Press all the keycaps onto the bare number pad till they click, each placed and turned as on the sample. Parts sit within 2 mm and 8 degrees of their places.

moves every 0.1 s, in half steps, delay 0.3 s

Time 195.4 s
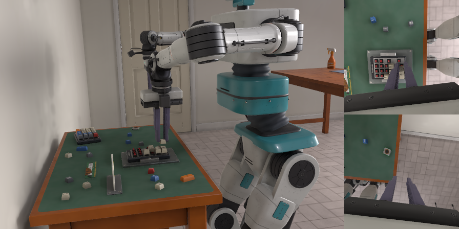C513 R474570648500600500485500599033e530505698 L487587537496599514595500530016e518506459

hold
hold
L499508502
L499514502
L500514500
L500510500
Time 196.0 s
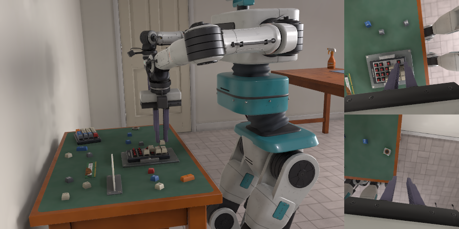C513 R474570648500600500485500599033e530505698 L487588538498599514598500518016e517507460

L500506500
L500504500500500500506
hold
hold
hold
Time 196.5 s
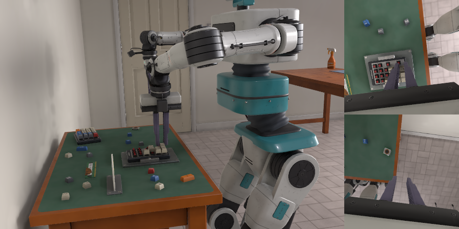C513 R474570648500600500485500599033e530505698 L487591538498599514598500518016e517508460

L501498498497500501500
L503490490483500498500
L504484484471500495500
L502486487479500496500
hold
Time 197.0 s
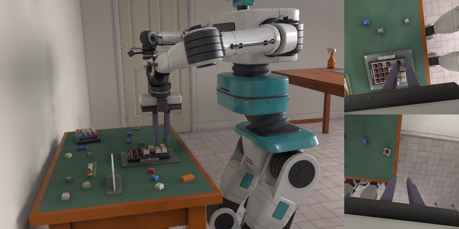C513 R474570648500600500485500599033e530505698 L487591537498599512598500518022e517508461

L501500498498500499500
L500500500500500500478
hold
L500500500500500500500
hold
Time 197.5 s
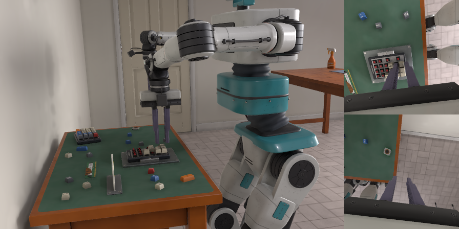C513 R474570648500600500485500599033e530505698 L488589535500600500598500518022e513504466

hold
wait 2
L500506500
L500510500
L500514500
L500516500
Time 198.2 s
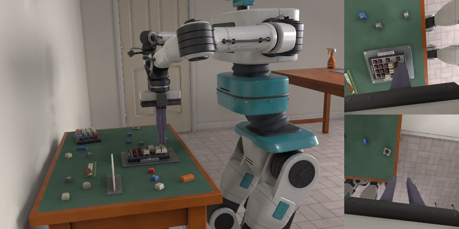C513 R474570648500600500485500599033e530505698 L488589535500600500598500518000e513504466

L500518500
L500524500
L500524500
L500526500
hold
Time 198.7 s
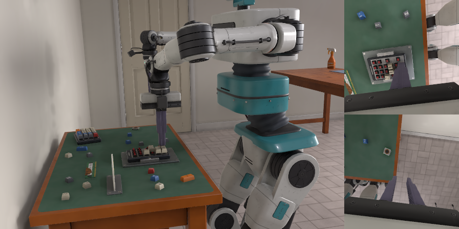C513 R474570648500600500485500599033e530505698 L488591535499600500598501518000e513506467

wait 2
L500506500
L503486495501504498531
L513476471504522500500e522482464
Re502494501 L525474441506544501500e547478434
L534484414507560499500e571486412
L540492397508568497500e589494408
